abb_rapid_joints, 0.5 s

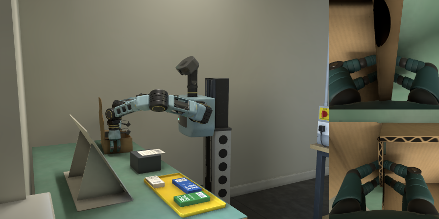R joints 94 35 -92 94 -96 83 145, 534 -117 23, 20 2 -98, -9 100 0, 0, tips 18 -10 128, 19 4 125, -19 5 124, -19 -8 125. L joints 112 22 -123 80 -64 71 143, 535 110 4, 1 -1 -100, -7 100 -1, 13, tips 19 13 109, 19 -16 107, -19 -16 108, -19 13 108. Torso joints 535. Base. Camera 590 1737 456, -20 -97 -13, -98 21 -1
T_ROB_R: MoveAbsJ [93.9,34.6,-92.2,94.3,-96.4,83.2,145.0], vmax, fine, tool0;
T_ROB_R: g_MoveTo 0.0;
T_ROB_R: Set_thumb [17.6,-10.4,128.4];
T_ROB_R: Set_index [18.6,3.9,124.8];
T_ROB_R: Set_middle [-18.6,5.1,123.8];
T_ROB_R: Set_ring [-18.6,-8.2,125.3];
T_ROB_L: MoveAbsJ [112.2,21.6,-122.5,80.2,-64.2,70.9,142.7], vmax, fine, tool0;
T_ROB_L: g_MoveTo 12.6;
T_ROB_L: Set_thumb [18.6,12.8,108.8];
T_ROB_L: Set_index [18.6,-16.0,107.5];
T_ROB_L: Set_middle [-18.6,-15.9,107.7];
T_ROB_L: Set_ring [-18.6,13.0,108.0];
Set_torso [535.1];
Set_base [0.0,0.0,0.0];

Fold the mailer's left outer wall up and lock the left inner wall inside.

T_ROB_R: MoveAbsJ [93.2,33.9,-92.5,92.8,-96.2,83.0,144.2], vmax, fine, tool0;
T_ROB_R: Set_thumb [17.6,-5.3,126.4];
T_ROB_R: Set_index [18.6,-1.1,121.8];
T_ROB_R: Set_middle [-18.6,-3.8,118.8];
T_ROB_R: Set_ring [-18.6,1.8,120.4];
T_ROB_L: MoveAbsJ [109.8,21.6,-123.1,79.4,-64.9,68.8,142.0], vmax, fine, tool0;
T_ROB_L: g_MoveTo 11.3;
T_ROB_L: Set_thumb [18.6,12.1,108.5];
T_ROB_L: Set_index [18.6,-15.1,107.6];
T_ROB_L: Set_middle [-18.6,-14.9,107.6];
T_ROB_L: Set_ring [-18.6,11.7,107.4];
Set_base [0.3,0.0,0.0];
